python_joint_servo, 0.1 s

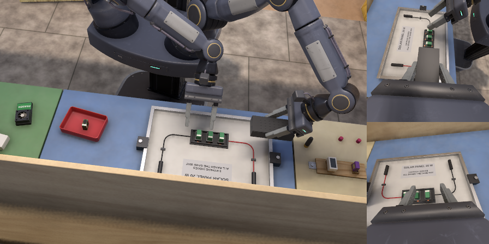R joints -50 71 27 81 86 -63 109, 402 293 871, 71 16 -69, 22 -97 1, 63. L joints 48 29 -11 75 23 90 40, 358 496 909, 15 -64 -75, -97 -22 0, 54. Torso joints 449. Camera 1010 383 1816, -53 -12 -84, -32 95 6
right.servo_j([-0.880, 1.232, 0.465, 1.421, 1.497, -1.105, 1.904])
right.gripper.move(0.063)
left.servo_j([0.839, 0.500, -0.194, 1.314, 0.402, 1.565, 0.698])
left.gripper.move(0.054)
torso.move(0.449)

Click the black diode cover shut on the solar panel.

right.servo_j([-0.804, 1.123, 0.455, 1.585, 1.467, -1.068, 1.946])
right.gripper.move(0.103)
left.servo_j([0.773, 0.449, -0.182, 1.460, 0.407, 1.454, 0.729])
left.gripper.move(0.044)
